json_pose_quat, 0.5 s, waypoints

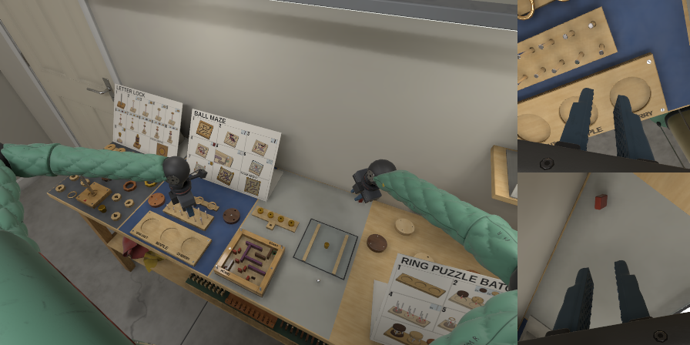R 934 -183 101, 24 26 -93, -65 -67 -36, 23. L 565 326 142, 0 0 -100, -56 -83 0, 22. Base. Camera 148 -209 989, 59 34 -73, 47 -88 -4
{"right": {"position": [0.934, -0.183, 0.101], "rotation": [0.170, -0.912, 0.367, -0.064], "gripper": 0.023}, "left": {"position": [0.565, 0.326, 0.142], "rotation": [0.000, 0.956, -0.293, 0.001], "gripper": 0.022}, "base": [0.000, 0.000, 0.000]}

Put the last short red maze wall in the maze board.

{"right": {"position": [0.966, -0.202, 0.087], "rotation": [0.174, -0.875, 0.442, -0.090]}}
